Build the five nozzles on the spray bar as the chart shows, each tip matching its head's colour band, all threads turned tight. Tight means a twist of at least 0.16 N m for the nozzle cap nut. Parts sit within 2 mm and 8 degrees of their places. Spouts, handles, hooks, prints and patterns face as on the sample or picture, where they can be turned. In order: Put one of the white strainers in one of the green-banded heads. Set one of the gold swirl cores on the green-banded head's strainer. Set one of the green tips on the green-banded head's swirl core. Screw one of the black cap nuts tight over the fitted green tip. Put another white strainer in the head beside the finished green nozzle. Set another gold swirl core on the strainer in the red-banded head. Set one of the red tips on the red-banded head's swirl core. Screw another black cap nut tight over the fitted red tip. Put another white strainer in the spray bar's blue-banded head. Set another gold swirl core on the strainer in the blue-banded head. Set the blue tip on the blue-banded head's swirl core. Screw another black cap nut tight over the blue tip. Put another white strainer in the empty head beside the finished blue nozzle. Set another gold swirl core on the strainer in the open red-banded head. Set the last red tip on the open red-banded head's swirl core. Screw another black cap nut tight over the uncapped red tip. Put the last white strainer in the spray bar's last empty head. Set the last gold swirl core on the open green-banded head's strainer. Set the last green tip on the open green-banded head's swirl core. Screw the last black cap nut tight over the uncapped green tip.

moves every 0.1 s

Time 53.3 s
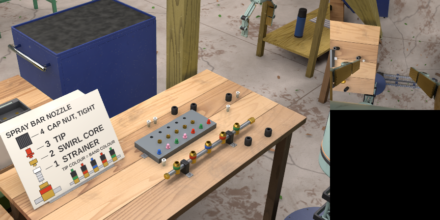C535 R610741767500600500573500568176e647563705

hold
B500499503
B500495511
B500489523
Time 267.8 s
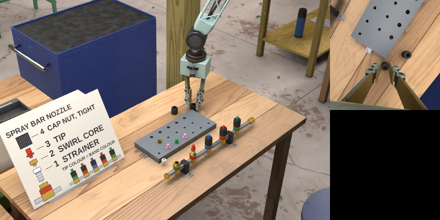C535 R534803700500600500406500535029e593617688

R500485499500499500500
R500475494500493500500
R499470487500487499500
R498466475500480499500
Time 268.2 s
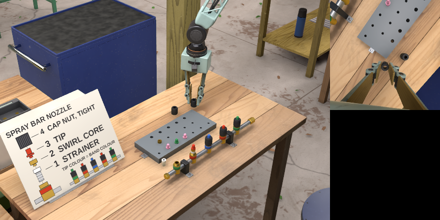C535 R534793698499600500403499526029e597609685

R497465464500475499500
R496469456500473499500
R497474452500473499500
R496479450499473499500
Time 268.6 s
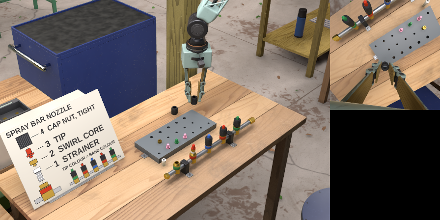C535 R532780680500600501401500487029e602599672

R496482449499472499500
R496485447499472499500
R496487446499473500500
R496488446499473500500
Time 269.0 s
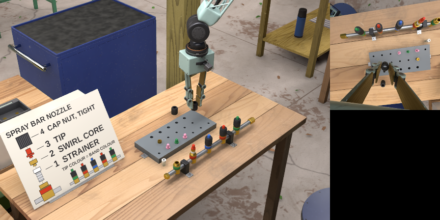C535 R531772655500600502417501444029e605595653

R496489447498473500500
R496492446498473499500
R496494445498474499500
R496495445499473500500
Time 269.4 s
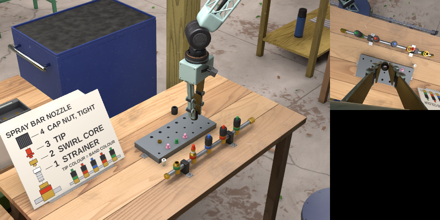C535 R530769634501600501442501419029e606595642

R495496446499473501500
R496499447498473500500
R496502450498474500500
R496505458498475500500
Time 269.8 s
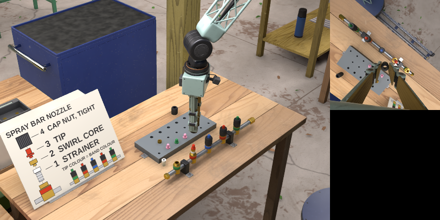C535 R529768612500600501479501402029e606597629

R498507467498478500500
R498509479498484500500
R499508489499489501500
R499505496499494501500
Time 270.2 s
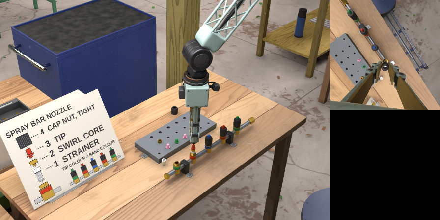C535 R528771601500600501505501400029e605600622

hold
hold
R501504501
R501509500
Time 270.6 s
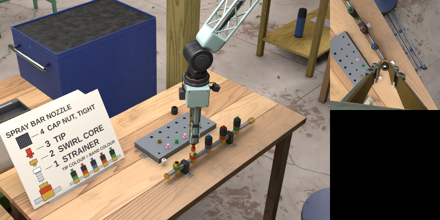C535 R528772601500600500507500400029e605601622

R500514500
R500515500
R500515500
R500514500
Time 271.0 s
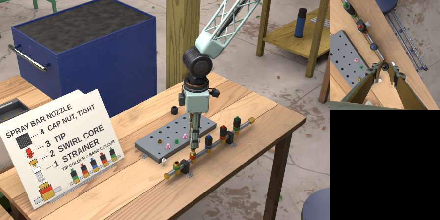C535 R528778601500600500507500400029e602605622

R500512500
R500510500
R500507500
R500506500
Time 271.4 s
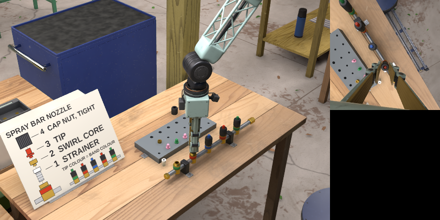C535 R528783601500600500507500400029e600607621

R500504500
R500503500
hold
hold
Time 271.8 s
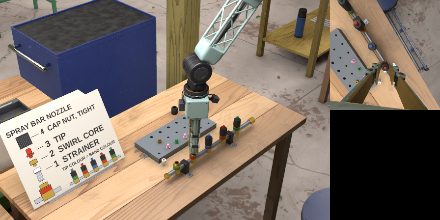C535 R528784601500600500507500400029e600608621

R500502500500516500500
R500502500500531500500
R500502500500538500500
R500502500500540500500
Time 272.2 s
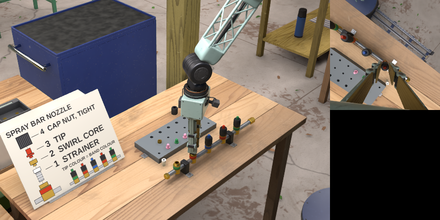C535 R528784601500600500464500407029e600608621

R500502500500541500500
R500502500500542500500
R500502500500541500500
R500502500500541500500
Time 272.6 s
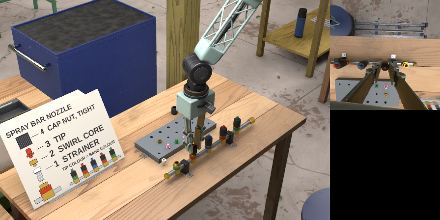C535 R528784601500600500417500445029e600608621

R500502500500542500500
R500502500500542500500
R500502500500541500500
R500502500500541500500
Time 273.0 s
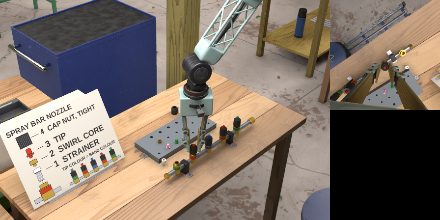C535 R528784601500600500400500503029e600608621

R500502500500541500500
R500502500500541500500
R500502500500541500500
R500502500500541500500
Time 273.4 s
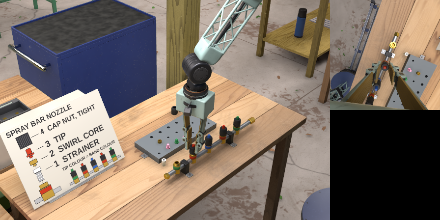C535 R528784601500600500419500559029e600608621

R500502500500542500500
R500502500500542500500
R500501500500541500500
R500501500500541500500
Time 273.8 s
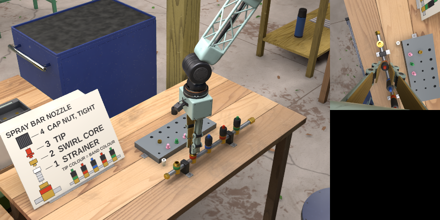C535 R528784601500600500468500595029e600608621

R500501500500541500500
R500501500500541500500
R500501500500541500500
R500501500500541500500
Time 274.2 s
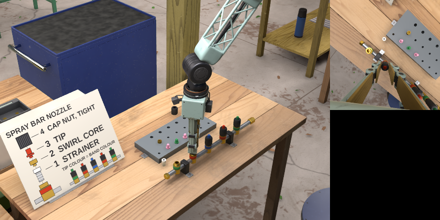C535 R528784601500600500529500596029e600608621

R500501500500540500500
R500501500500540500500
R500501500500541500500
R500501500500541500500
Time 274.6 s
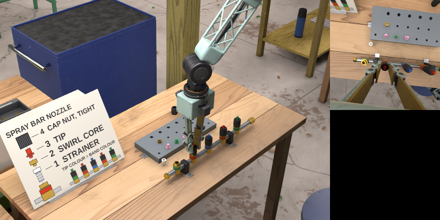C535 R528784601500600500579500562029e600608621

R500501500500540500500
R500501500500541500500
R500501500500541500500
R500501500500541500500
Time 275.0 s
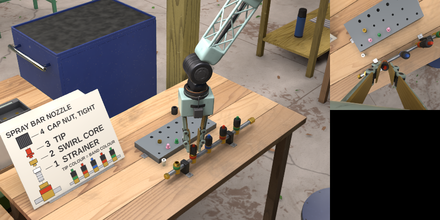C535 R528784601500600500600500505029e600608621

R500501500500540500500
R500501500500540500500
R500501500500540500500
R500501500499541500500
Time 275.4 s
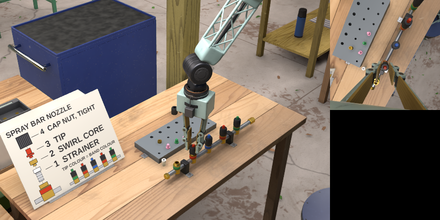C535 R528784601500600500585500447029e600608621

R500501500500541500500
R500501500500537500500
R500501500500533500500
R500501500500522500500
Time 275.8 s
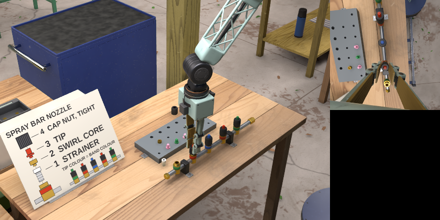C535 R528784601500600500547500412029e600608621

hold
hold
R500501500500500500510
hold
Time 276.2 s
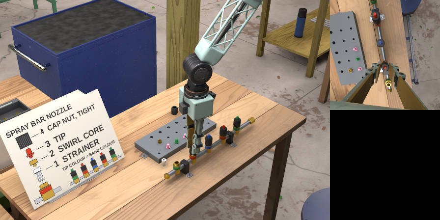C535 R528785601500600500544500410033e600608621

hold
hold
R500500500500498500500
R500500500500487500500
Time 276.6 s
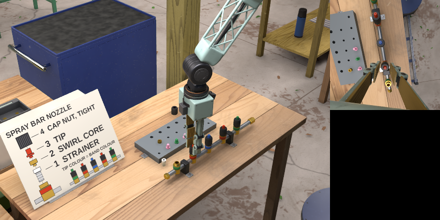C535 R528785601500600500547500412039e600608621

R500500500500472500500
R500500500500463500500
R500500500500460500500
R500500500500459500500
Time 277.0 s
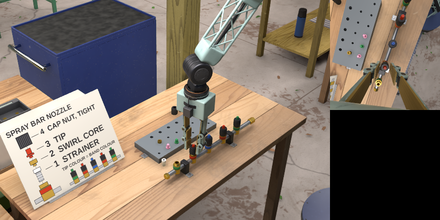C535 R528785601500600500586500449039e600608621

R500500500500459500500
R499500500500460500500
R499500500500460500500
R500500500500460500500
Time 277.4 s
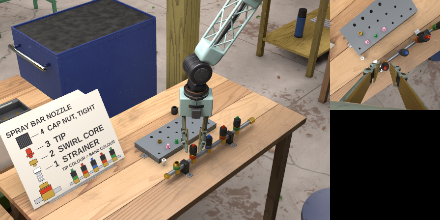C535 R528785601500600500600500507039e600608621

R500500500500460500500
R500500500500460499500
R500500500500460499500
R500500500500460500500
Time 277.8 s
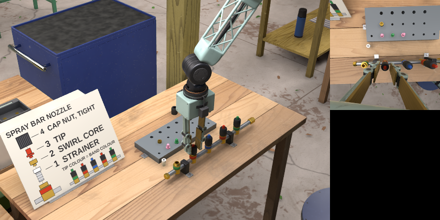C535 R528785601500600500578500562039e600609621

R501500500500460500500
R500500500500459500500
R500500500500460500500
R500500500500460500500
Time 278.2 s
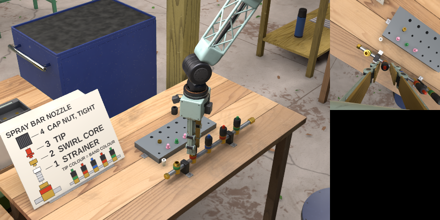C535 R528785601500600500529500596039e600609621

R500500500500460500500
R500500500500459500500
R500500500500460500500
R500500500500460500500
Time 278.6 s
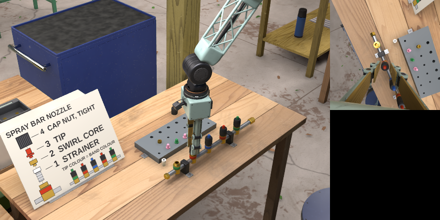C535 R528785601500600500469500595039e600608621

R500500500500460500500
R500500500500460500500
R500500500500460500500
R500500500500459500500
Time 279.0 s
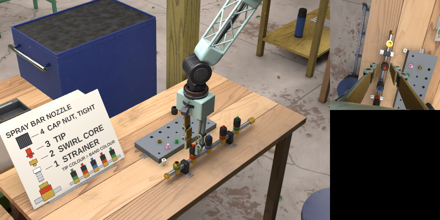C535 R528785601500600500420500560039e600609621

R500500500500459500500
R500500500500460500500
R500500500500460500500
R500500500500460500500
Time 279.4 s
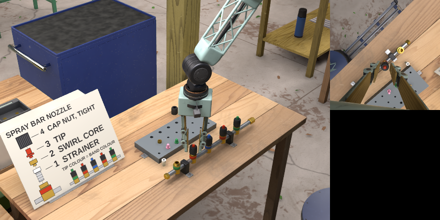C535 R528785601500600500400500504039e600609621

R500500500500461500500
R500500500500464500500
R500500500500470500481
R500500500500484500500
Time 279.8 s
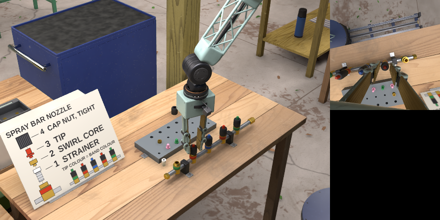C535 R528785601500600500410500456039e600609621

R500500500500495500500
hold
R500500500
hold
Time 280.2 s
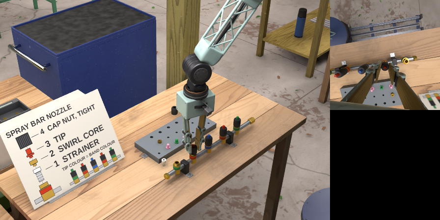C535 R528785601500600500411500455029e600609621

R500500500500505500500
R500500500500520500500
R500500500500533500500
R500500500500539500500
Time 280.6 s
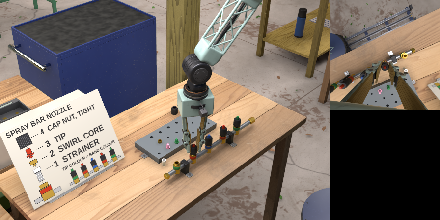C535 R528785601500600500401500488029e600609621

R500500500500540500500
R500500500500540500500
R500500500500540500500
R500500500500540500500
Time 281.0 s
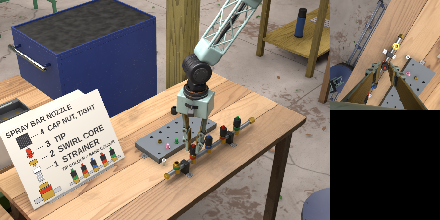C535 R528785601500600500411500546029e600609621

R500500500500540500500
R500500500500540500500
R500500500500541500500
R500500500500540500500
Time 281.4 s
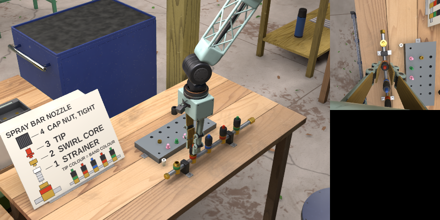C535 R528785601500600500454500589029e600609621

R500500500500540500500
R500500500500540500500
R500500500500540500500
R500500500500540500500
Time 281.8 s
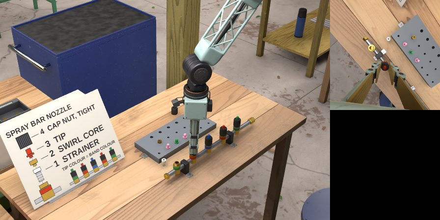C535 R528785601500600500511500599029e600609621

R500500500500540500500
R500500500500541500500
R500500500500540500500
R500500500500540500500
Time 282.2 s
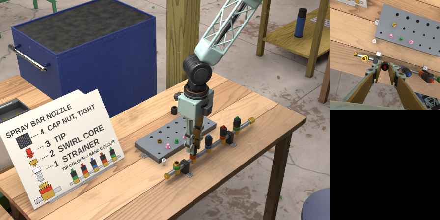C535 R528785601500600500566500575029e600609621

R500500500500540500500
R500500500500541500500
R500500500500540500500
R500500500500540500500
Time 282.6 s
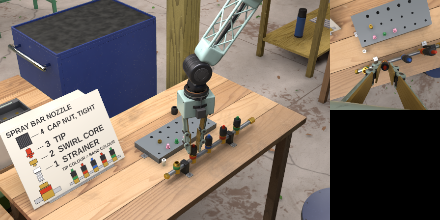C535 R528785601500600500597500524029e600609621

R500500500500540500500
R500500500500540500500
R500500500500540500500
R500500500500540500500
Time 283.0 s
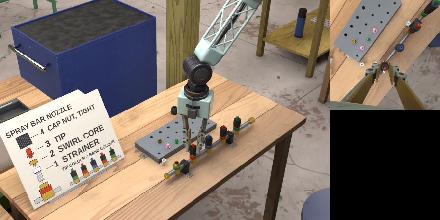C535 R528785601500600500594500465029e600609621

R500500500500540500500
R500500500500541500500
R500500500500539500500
R500500500500535500500
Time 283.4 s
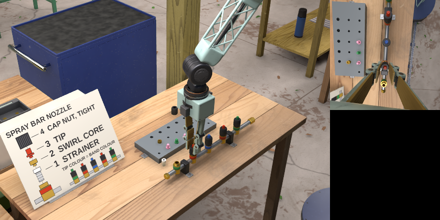C535 R528785601500600500559500419029e600609621

R500500500500524500500
R500500500500511500500
hold
hold
R500500500500500500510
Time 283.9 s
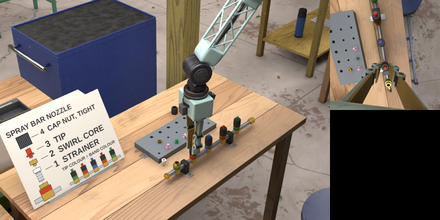C535 R528785601500600500545500411029e600609621

hold
hold
hold
hold
hold
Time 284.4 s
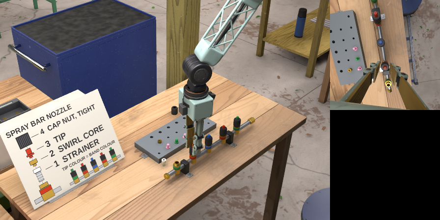C535 R528785601500600500545500411040e600609621

R500500500500496500500
R500500500500482500500
R500500500500468500500
R500500500500462500500
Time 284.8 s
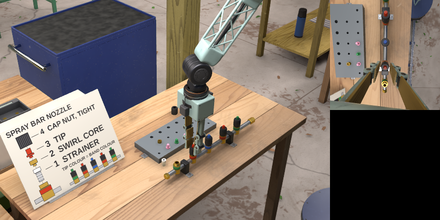C535 R528785601500600500566500425039e600609621

R500500500500460500500
R500500500500460500500
R500500500500459500500
R500500500500460500500
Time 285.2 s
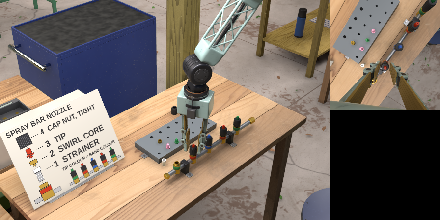C535 R528785601500600500597500475039e600609621

R500500500500460500500
R500500500500460500500
R500500500500460500500
R500500500500460500500
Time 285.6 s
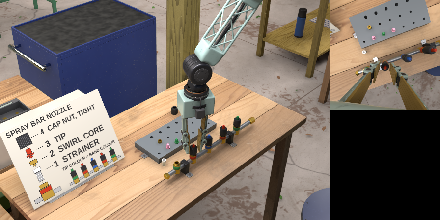C535 R528785601500600500594500535039e600609621

R500500500500460500500
R500500500500460500500
R500500500500459500500
R500500500500459500500
